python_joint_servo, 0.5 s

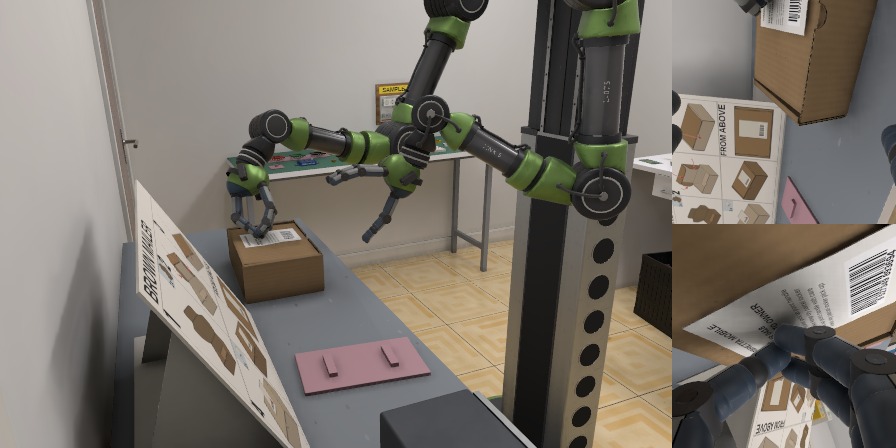R joints -8 21 87 16 -67 -137, 652 -22 1026, 1 67 -75, -93 28 23, 0, tips 0 -5 145, 12 3 145, -12 5 146. L joints -33 -11 132 -11 -101 28, 479 65 1073, 88 -2 -47, -47 1 -88, 126, tips 0 72 146, 12 -70 147, -12 -72 147. Torso joints 733. Base. Camera 842 988 1376, -32 -89 -32, -94 35 -4
right.servo_j([-0.138, 0.365, 1.524, 0.271, -1.164, -2.397])
right.gripper.move(0.000)
right.move_thumb(0.000, -0.005, 0.145)
right.move_index(0.012, 0.003, 0.145)
right.move_middle(-0.012, 0.005, 0.146)
left.servo_j([-0.576, -0.197, 2.299, -0.198, -1.763, 0.482])
left.gripper.move(0.126)
left.move_thumb(0.000, 0.072, 0.146)
left.move_index(0.012, -0.070, 0.147)
left.move_middle(-0.012, -0.072, 0.147)
torso.move(0.733)
base.move(0.000, 0.000, 0.000)

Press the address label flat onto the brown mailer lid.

right.servo_j([-0.148, 0.275, 1.645, 0.261, -1.196, -2.378])
right.move_thumb(0.000, -0.003, 0.144)
right.move_index(0.012, 0.002, 0.145)
right.move_middle(-0.012, 0.004, 0.146)
left.servo_j([-0.393, -0.301, 2.440, -0.139, -1.773, 0.321])
left.move_thumb(0.000, 0.075, 0.145)
left.move_index(0.012, -0.074, 0.147)
left.move_middle(-0.012, -0.074, 0.147)
